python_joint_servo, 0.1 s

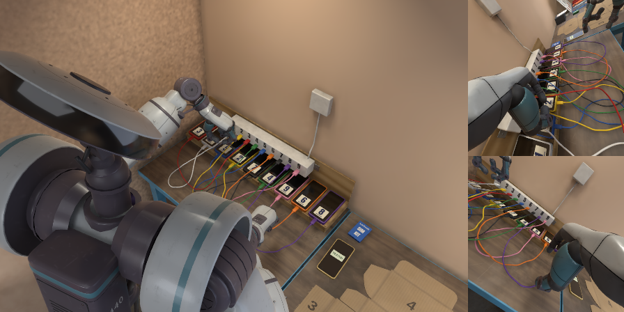R joints -7 30 -28 143 -26 -79 51, 406 -176 106, 28 -9 -96, 94 -19 29, 46, tips 22 13 153, 21 103 153, 9 54 93. L joints 43 21 -21 91 62 -91 -50, 683 111 140, 1 -2 -100, -19 98 -2, 1, tips 24 -41 131, 27 -72 133, 9 -54 91. Torso joints 554. Base. Camera -256 -379 1177, 62 29 -72, 41 -91 -1
right.servo_j([-0.131, 0.530, -0.481, 2.504, -0.454, -1.380, 0.882])
right.gripper.move(0.046)
right.move_thumb(0.022, 0.013, 0.153)
right.move_index(0.021, 0.103, 0.153)
right.move_middle(0.009, 0.054, 0.093)
left.servo_j([0.749, 0.367, -0.365, 1.597, 1.088, -1.587, -0.875])
left.gripper.move(0.001)
left.move_thumb(0.024, -0.041, 0.131)
left.move_index(0.027, -0.072, 0.133)
left.move_middle(0.009, -0.054, 0.091)
torso.move(0.554)
base.move(0.000, 0.000, 0.000)

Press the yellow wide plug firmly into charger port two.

right.servo_j([-0.131, 0.531, -0.480, 2.505, -0.452, -1.379, 0.882])
right.move_thumb(0.022, 0.013, 0.152)
right.move_middle(0.009, 0.054, 0.092)
left.servo_j([0.837, 0.343, -0.409, 1.466, 1.157, -1.638, -1.039])
left.gripper.move(0.005)
left.move_thumb(0.024, -0.040, 0.133)
left.move_index(0.027, -0.077, 0.135)
left.move_middle(0.009, -0.054, 0.093)
